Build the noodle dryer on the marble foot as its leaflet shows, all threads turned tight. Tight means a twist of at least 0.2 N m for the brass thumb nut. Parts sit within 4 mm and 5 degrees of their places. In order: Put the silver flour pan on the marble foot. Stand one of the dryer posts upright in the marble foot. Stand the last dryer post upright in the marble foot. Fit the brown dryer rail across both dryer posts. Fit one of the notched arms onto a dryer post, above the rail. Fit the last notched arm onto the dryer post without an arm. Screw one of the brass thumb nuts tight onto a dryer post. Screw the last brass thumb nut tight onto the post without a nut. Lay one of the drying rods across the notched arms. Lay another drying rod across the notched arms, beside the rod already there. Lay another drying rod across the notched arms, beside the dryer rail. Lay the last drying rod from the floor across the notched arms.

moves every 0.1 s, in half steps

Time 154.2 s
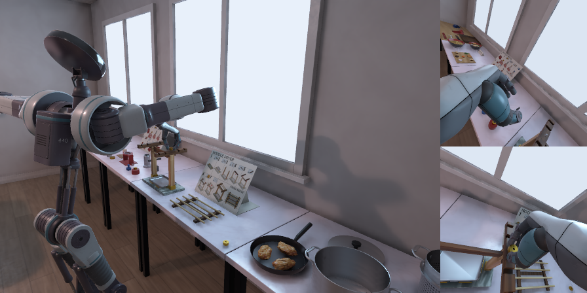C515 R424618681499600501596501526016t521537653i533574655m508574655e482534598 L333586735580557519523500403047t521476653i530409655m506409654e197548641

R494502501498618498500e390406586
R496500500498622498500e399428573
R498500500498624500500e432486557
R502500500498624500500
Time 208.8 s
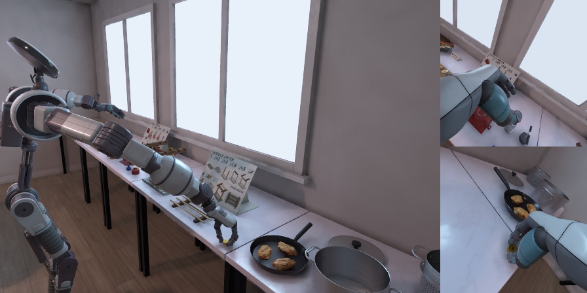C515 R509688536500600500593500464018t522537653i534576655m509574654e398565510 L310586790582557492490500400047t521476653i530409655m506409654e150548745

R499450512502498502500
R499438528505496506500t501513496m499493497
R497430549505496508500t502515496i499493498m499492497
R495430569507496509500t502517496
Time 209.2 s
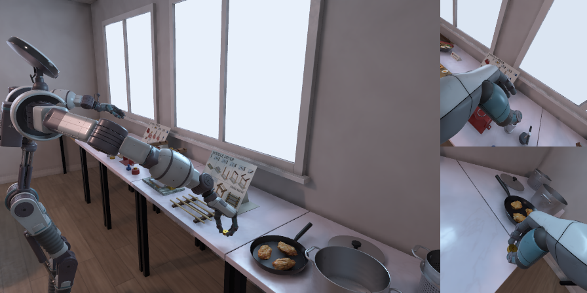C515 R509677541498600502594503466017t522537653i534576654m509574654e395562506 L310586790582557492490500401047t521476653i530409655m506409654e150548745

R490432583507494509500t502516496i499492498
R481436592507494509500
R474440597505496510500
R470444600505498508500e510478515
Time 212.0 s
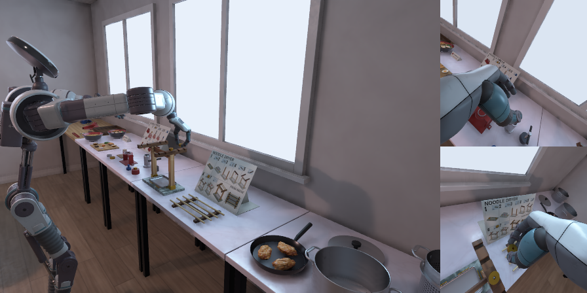C515 R439609676486599510595516472017t522538653i534576655m509574654e413533564 L310586790582557492490500400047t521476653i530409655m506409654e150548745

R429464590498500498500
R427468588e492472595
R425470588498502498500e488472596
R422472586e484474598
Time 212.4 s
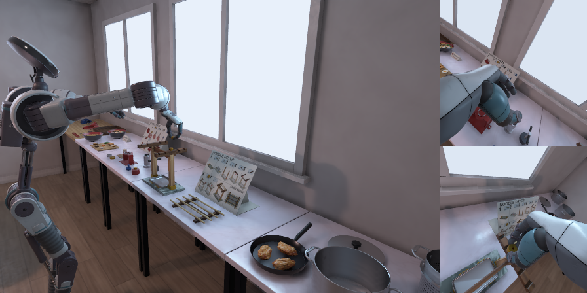C515 R425602694488599509595514471017t522538653i534576655m509574654e412527583 L310586790582557492490500400047t521476653i530409655m506409654e150548745

R418480585498502498500
R416484583496502496500
R414486581495502494500
R414492579495502494500
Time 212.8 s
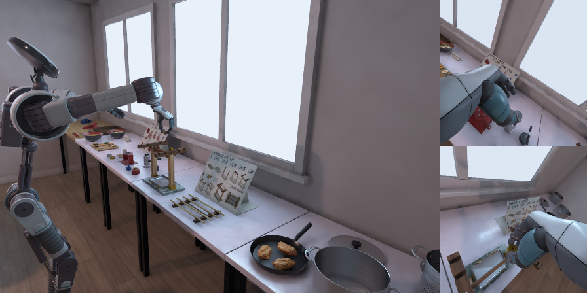C515 R408598711490599506595511469017t522538653i534576655m509574654e407524604 L310586790582557492490500400047t521476653i530409655m506409654e150548745

R413506575495502494500
R415522569495504492500
R420540559495506490500e450494600
R430550545493506491500e445482590
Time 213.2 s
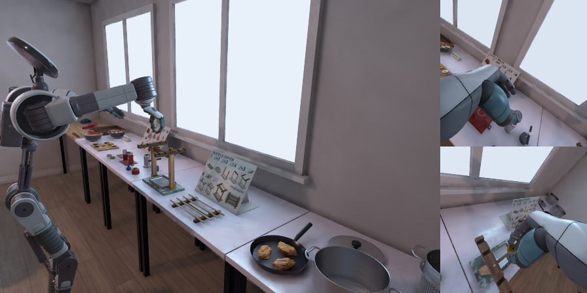C515 R391602725496600503594505466017t522538653i534576655m509574654e399524625 L310586790582557492490500400047t521476653i530409655m506409654e150548745

R447548532495504492500e455490571
R466548518495502494500
R485536508t501513496i498492497m500493497
R498518502t501510497i498494498m500495498
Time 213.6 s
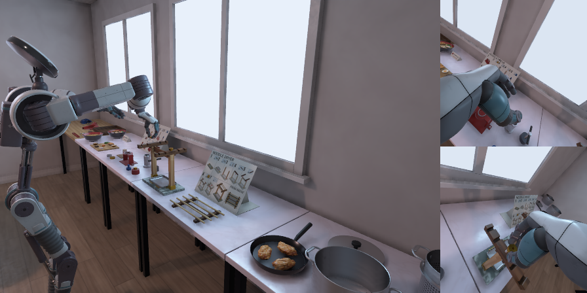C515 R382612730500600499593499465017t522538653i534576654m509574654e392524636 L310586791582557492490500400047t521476653i530409655m506409654e150548745

R502508500t501511497i499493498m500494498
Ri499494498m500495498
hold
hold
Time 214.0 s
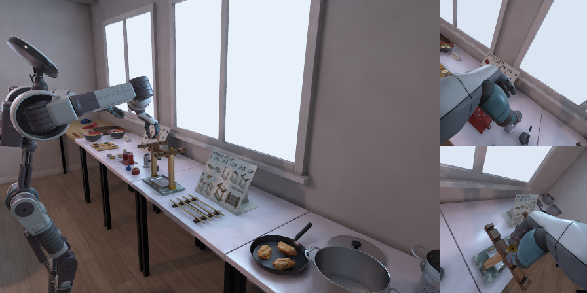C515 R383613730500600500593500465017t522537653i533576654m509574655e392525636 L310586790582557492490500400047t521476653i530409655m506409654e150548745

hold
hold
hold
R500500500
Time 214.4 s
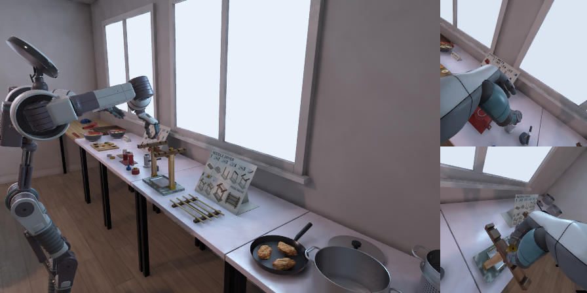C515 R383613730500600500594500465018t522537653i533576654m509574655e392525636 L310586790582557492490500400047t521476653i530409655m506409654e150548745

R500500500
R502502500
R504504500500500498500
R506506501
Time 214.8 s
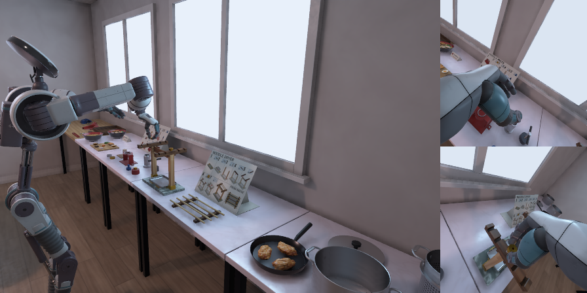C515 R383613730501600500594499465018t522537653i533576654m509574655e392525636 L310586790582557492490500400047t521476653i530409655m506409654e150548745

R506508501
R504510502
R502510500
R500510500
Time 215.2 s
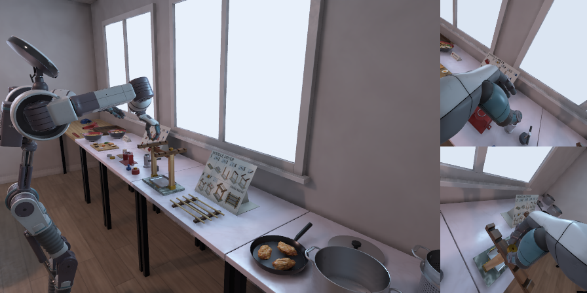C515 R384615730501600500594499465018t522537653i533576654m509574655e392526637 L310586790582557492490500400047t521476653i530409655m506409654e150548745

R500508498
R500510500
R500510500
R500508500
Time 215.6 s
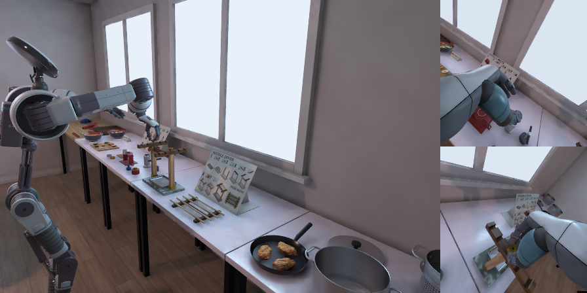C515 R384617730501600500594499465018t522537653i533576654m509574655e392527637 L310586790582557492490500400047t521476653i530409655m506409654e150548745

R500504500
R500502500
Rt502512497
hold
hold
Rt501511497
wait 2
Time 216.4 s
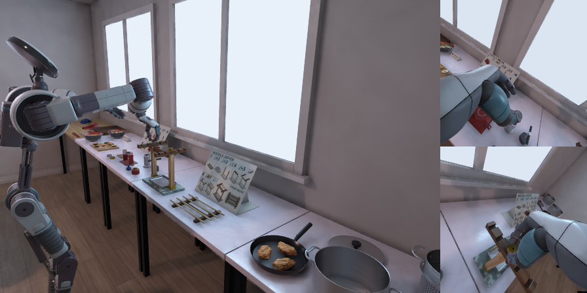C515 R384618730501600500594499465018t522537653i533575654m509574654e392528637 L310586790582557492490500400047t521476653i530409655m506409654e150548745

R500500500500524500500
R500500500500552500500
R498502502500582500500t502512497e467514552
R498502502500604500500t502514497i499493498m500494498e454506561
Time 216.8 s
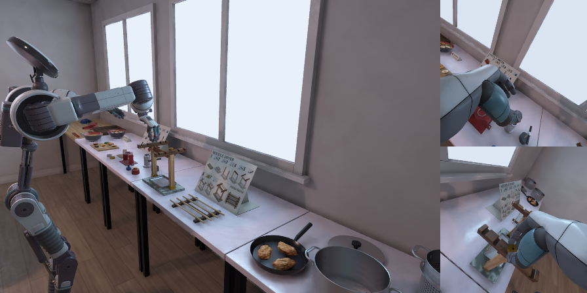C515 R384618730501600500571499430017t521537653i533575654m509574654e389530643 L310586790582557492490500400047t521476653i530409655m506409654e150548745

R496500502500616500500t503516496i499492498m499493497e452502559
R496498502500620502500t503517495m499492497
R498502502500620502500i499492497e487542528
R500500500500620502500
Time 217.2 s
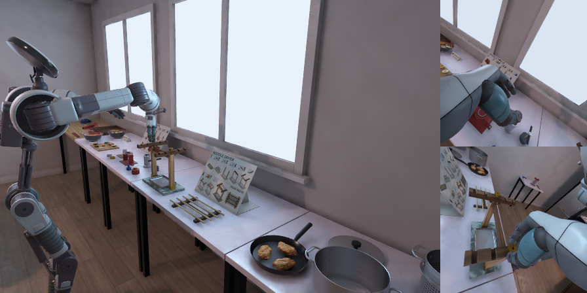C515 R383618731502600500496500400017t522537653i534575654m508574655e383534652 L310586791582557492490500400047t521476653i530409655m506409654e150548745

R502500500500620502500
R502500500500620502500
R502500500500618502500e542520456
R502500500500616502500
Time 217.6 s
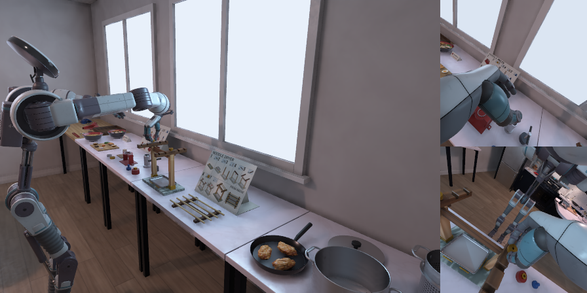C515 R384618731502600499424501435017t522537653i534575654m508574654e388540647 L310586791582557492490500400047t521476653i530409655m506409654e150548745

R502498500502616502500e565510413
R502500500502618502500
R502498498504620504500
R502498500504620504500
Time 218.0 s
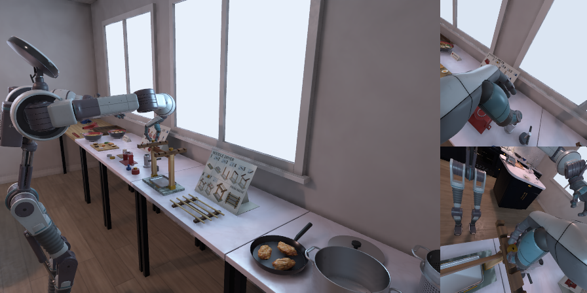C515 R384618731502600498401503512017t522537653i534575654m508574654e400540628 L310586790582557492490500401047t521476653i530409655m506409654e150548745

R502498498504618504500e546452383
R500498500504616502500
R500498500504608502500
R498498500504598502500
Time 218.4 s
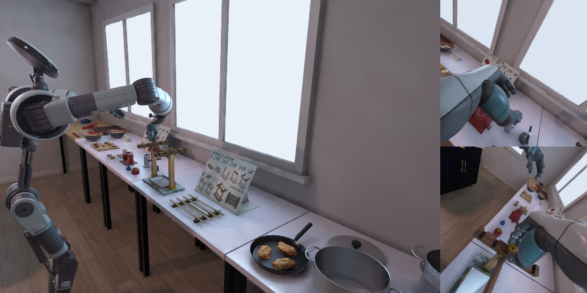C515 R384618731501600498438502578017t522537653i534575654m508574654e406527609 L310586790582557492490500401047t521476653i530409655m506409654e150548745

R498500500504588500500
R496500500504576500500e430352525
R498498500504560500500
R502498500502536500500
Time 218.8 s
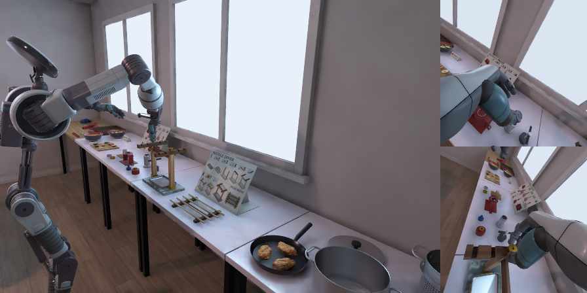C515 R384618731501600500482501598017t522538653i534575654m508574655e395500612 L310586790582557492490500401047t521476653i530409655m506409654e150548745

hold
hold
Rt502510498i498494499m500495498
hold
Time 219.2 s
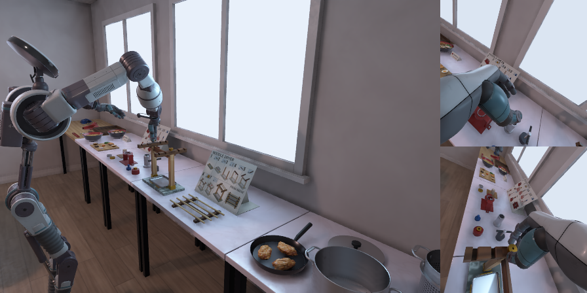C515 R385618730501600500484500599017t522537653i534576654m509574655e392496614 L310586790582557492490500401047t521476653i530409655m506409654e150548745

Ri498494498
Rt501511497i499494498
R496498500
hold
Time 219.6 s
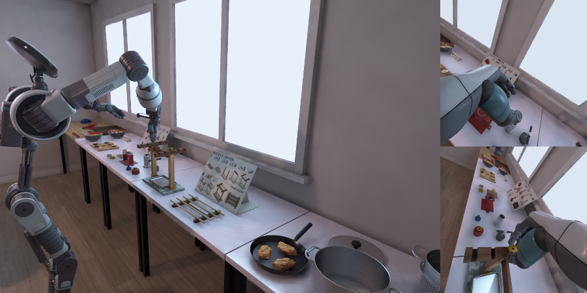C515 R384618731501600500484501599018t522537653i533575654m509574655e391496614 L310586791582557492490500400047t521476653i530409655m506409654e150548745

hold
Rt502513497i499493498m500494498
Rt502516496i499492497m500493497
hold
Rt501507498i499496499m500496498
R500498500500496500500t500499500i499500500m499500500
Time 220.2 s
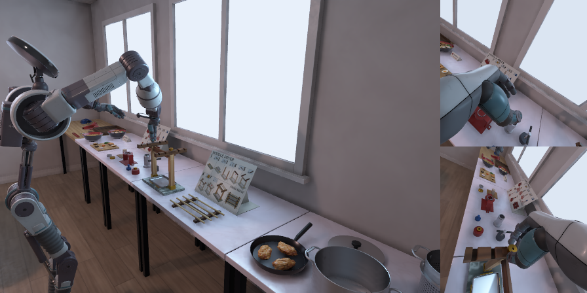C515 R384618731501600500484501599017t522537653i534576654m509574655e391496614 L310586790582557492490500400047t521476653i530409655m506409654e150548745

R500500500500484500500i500501500m500501500
R500500500500468500500t500499500i500501500m500501500
R502500500500448500500i500501500m500501500
R504500500500430500500t500499500i500502500m500502500
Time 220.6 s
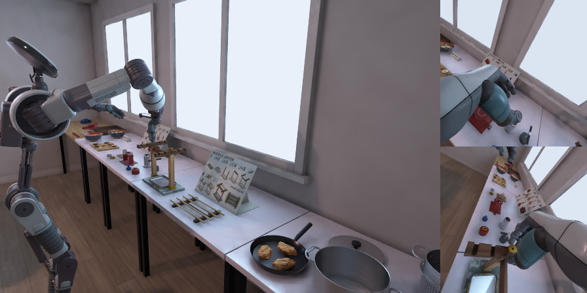C515 R383618731502600500464501593022t522535653i533577655m509575655e400509608 L310586790582557492490500400047t521476653i530409655m506409654e150548745

R506502497498420502500t500495500i500506500m500507500
R504500500498408502500t499493500i500508500m500511500
R498500502498396500500t500495500i500506500m500508500
R496502502498386500500t500499500
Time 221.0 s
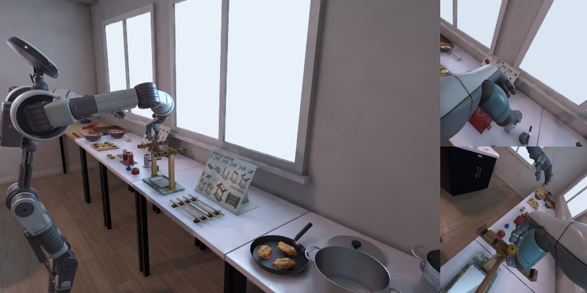C515 R385618730502600500416502554036t521529653i533585655m509585655e407534612 L310586790582557492490500400047t521476653i530409655m506409654e150548745

R494502503498380500500t500502500e458552617
R496502502496376500500
R494500505496374498500
R494502503496374498500
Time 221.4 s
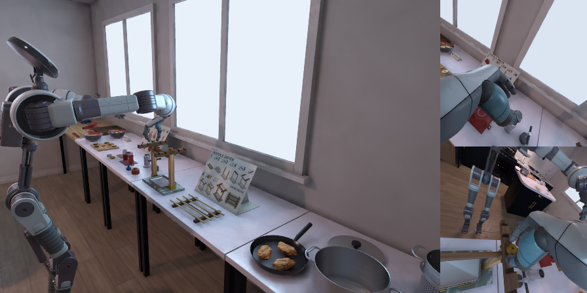C515 R384618731501600501404501471034t522531653i533585654m509585655e397543635 L310586790582557492490500400047t521476653i530409655m506409654e150548745

R494500503496374498500e426496602
R494500503496374496500
R494498503497374494500
R496498500497374494500
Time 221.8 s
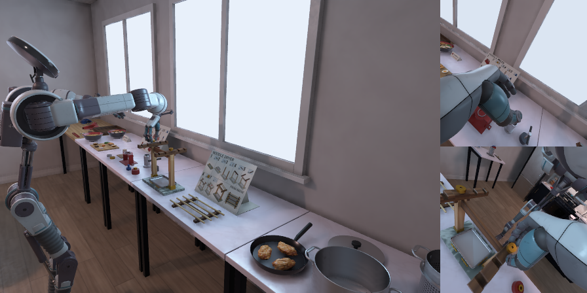C515 R384618731500600501462501408034t522531653i533585654m509585655e385541650 L310586791582557492490500400047t521476653i530409655m506409654e150548745

R498498498498374496500e479450512
R496500498498374496500
R498498498500374496500
R498500498500374496500
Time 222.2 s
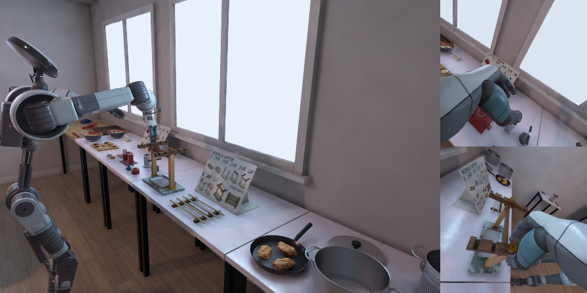C515 R383618731500600500547500412034t522531653i533585654m509585655e384531649 L310586791582557492490500401047t521476653i530409655m506409654e150548745

R500500498500374498500e527436445
R500498498500374498500
R500498496500374500500
R500498496502374500500
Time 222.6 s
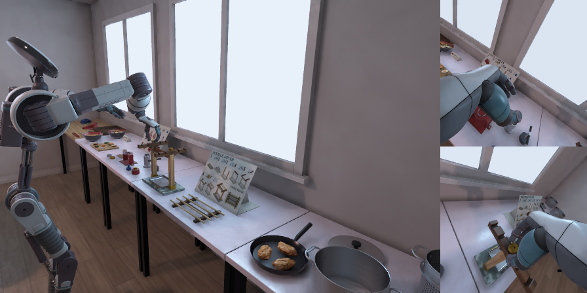C515 R383618731501600498598499480034t522531653i533585654m509585655e391520636 L310586791582557492490500401047t521476653i530409655m506409654e150548745

R502498496502374500500e555472390
R502500496502386500500
R500498496502410502500
R498498498502440502500
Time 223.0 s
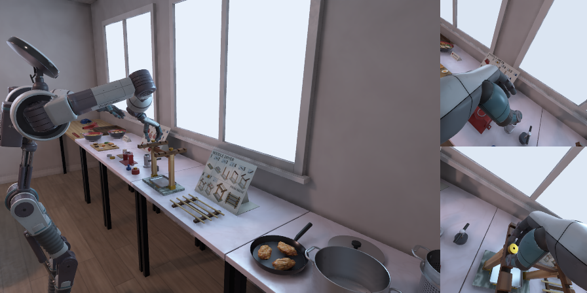C515 R384618730502600498584499554034t522531653i533585654m509585655e400517617 L310586790582557492490500401047t521476653i530409655m506409654e150548745

R498500500502470502500
hold
hold
hold
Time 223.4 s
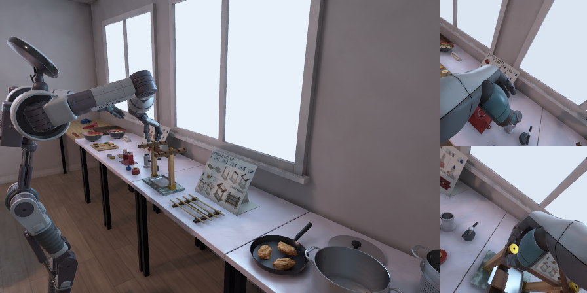C515 R383618730501600499576499565034t522531653i533585654m509585655e402518613 L310586791582557492490500400047t521476653i530409655m506409654e150548745

hold
hold
R502502498
hold
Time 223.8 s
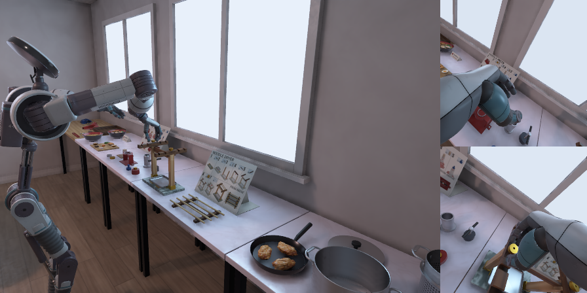C515 R384618730501600500576499565034t522531653i533585654m509585655e402518613 L310586790582557492490500400047t521476653i530409655m506409654e150548745

hold
hold
Rt500502500i500499500m500498499
Rt500505500i500496500m500494499
Rt500505500i500495500
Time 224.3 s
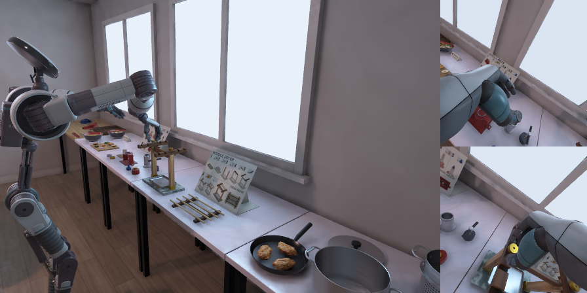C515 R384618730501600500576500565029t522534653i533583655m509582654e402518613 L310586790582557492490500400047t521476653i530409655m506409654e150548745

Rt500505500i500495500
Rt500504500i500495500m500496500
Rt500504500i500495500m500496500
Rt500504500i500495500m500496500
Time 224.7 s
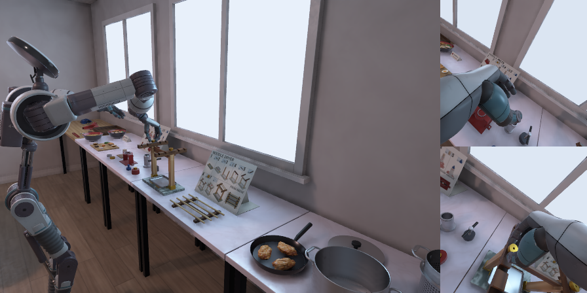C515 R384618730501600500576500565020t522537654i534578655m509578654e402518613 L310586790582557492490500400047t521476653i530409655m506409654e150548745

Rt500501500i500499500m501500500
Rt500507498i500498499m500498499
Rt501513496i499495498m500495498
R502500500500502500500t501518494i499492497m499492496
R500500500500520500500e488492519
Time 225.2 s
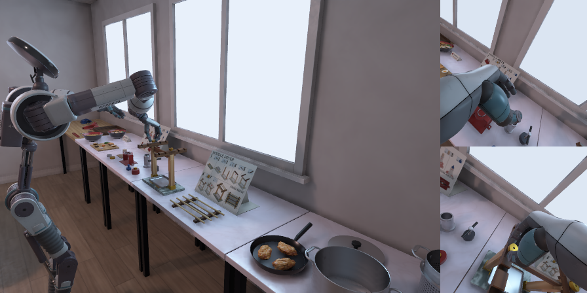C515 R384618730501600500577500564017t522540653i534577654m509578654e402518613 L310586790582557492490500400047t521476653i530409655m506409654e150548745

R500500500500546500500i499491497m500491496
R496500502500578500500m500491497
R496502504500606500500i498492498
R496498504500620498500t502516495e447514608
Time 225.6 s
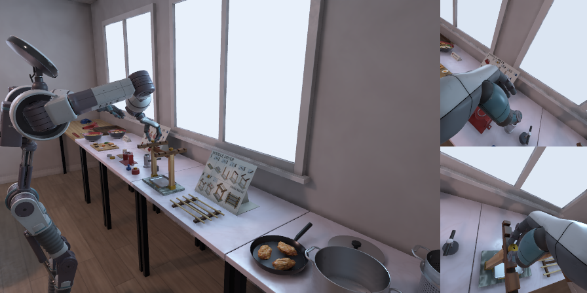C515 R384618730500600501600500510017t521540653i534576654m509577654e397518625 L310586790582557492490500400047t521476653i530409655m506409654e150548745

R498500504498624498500
R498500504498624500500
R498498502498624500500
R500500502498624500500e461552570
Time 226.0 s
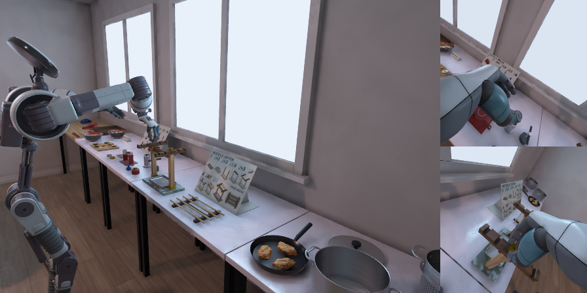C515 R384618731501600501572500430017t521540653i533576654m509577654e388526643 L310586791582557492490500400047t521476653i530409655m506409654e150548745

R500500502498624500500
R500498502498624500500
R502500502498624500500
R502500502500624502500
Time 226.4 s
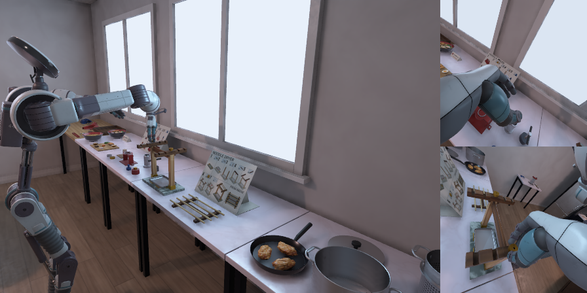C515 R384618731502600500493500400017t521540653i533576654m509577654e384537652 L310586791582557492490500400047t521476653i530409655m506409654e150548745

R504500500500624502500
R506498497500624502500e533526464
R504500498500624502500
R504498498502624502500
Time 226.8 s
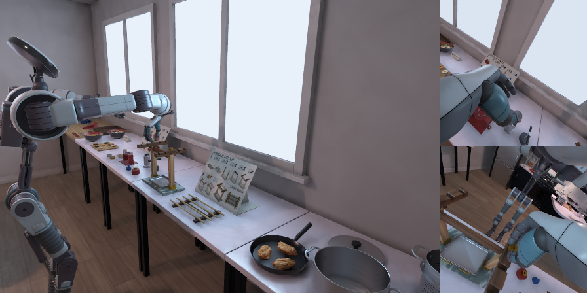C515 R384618731502600499419501441017t521540653i533576654m509577654e389543646 L310586791582557492490500400047t521476653i530409655m506409654e150548745

R504498498502624502500
R504498496504624502500
R504498498504624502500t503517496e565472373
R502498496504624502500
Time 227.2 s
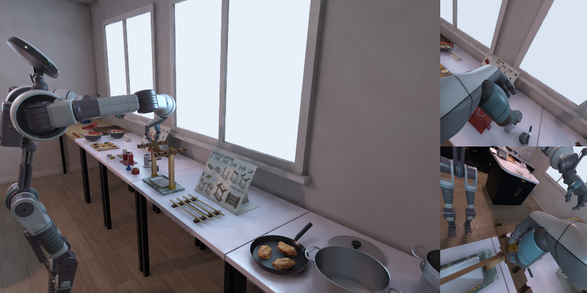C515 R385618730503600498403503523017t521539653i533576654m509577654e402541625 L310586790582557492490500401047t521476653i530409655m506409654e150548745

R502498498504620502500
R500498498506600503500
R500498500506576503500
R500498500504546502500
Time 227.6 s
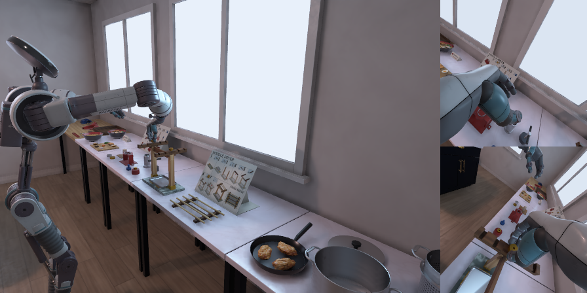C515 R384618730501600499436502577017t522539653i533576655m509577654e407529607 L310586790582557492490500401047t521476653i530409655m506409654e150548745

hold
hold
hold
R500498500
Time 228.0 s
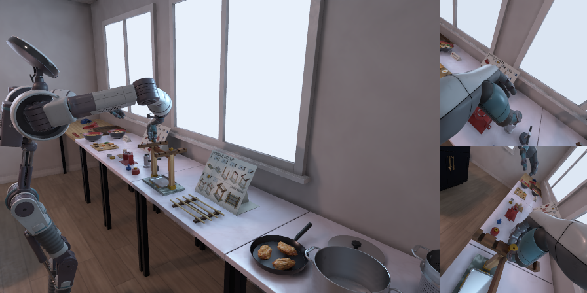C515 R385618730501600499439501579017t522540653i533576655m509577654e407526606 L310586791582557492490500401047t521476653i530409655m506409654e150548745

hold
R498498500
R498496502
hold
hold
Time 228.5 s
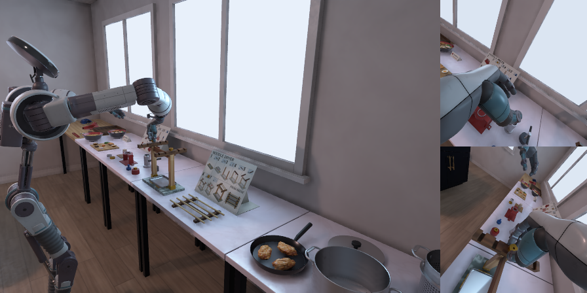C515 R384618730501600499439501579017t522540653i533576655m509577654e407526606 L310586791582557492490500400047t521476653i530409655m506409654e150548745

hold
Rt502514496i499493498m499493497
R498498500500494500500t501506498i500497499m500497499
R498498500500478500500t500499500i500501500m501500500
R500498500500456500500m500501500
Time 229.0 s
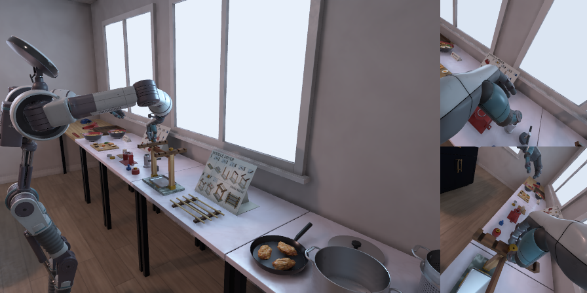C515 R384618730501600500431501572020t522538654i534578655m509578655e407528606 L310586790582557492490500400047t521476653i530409655m506409654e150548745

R502500502500426500500m500501500
R502502502498400500500t499500500i500501500m500501500e479562587
R500504504498384500500t499498500i500502500m500502500
R497502506498380500500t499493500i500506500m500506500
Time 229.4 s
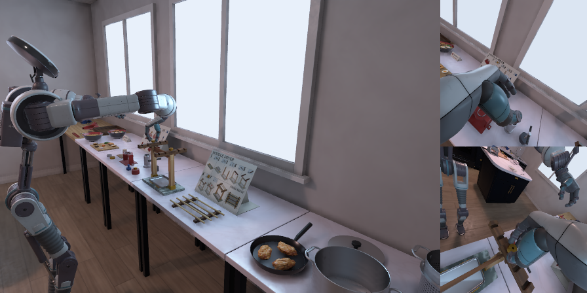C515 R385618730501600501401501511023t522536654i534580655m509580655e404540621 L310586790581557492490500400047t521476653i530409655m506409654e150548745

R494502505498380498500t499491499i500508499m500507499
R494502503496382496500t500494500i500505500m500504500
R496500500496382496500t500498500e428498606
R496502500496382496500t500501500
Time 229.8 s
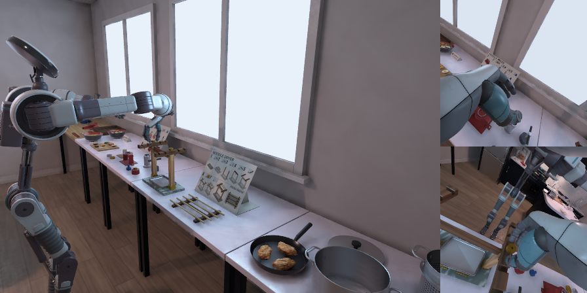C515 R384618731500600501425501434036t521529654i534586655m509585655e392544643 L310586790582557492490500400047t521476653i530409655m506409654e150548745

R498500502498380496500i500499500
R498500502498380496500e455464547
R498500500498382496500e461434530
R498498498497382494500
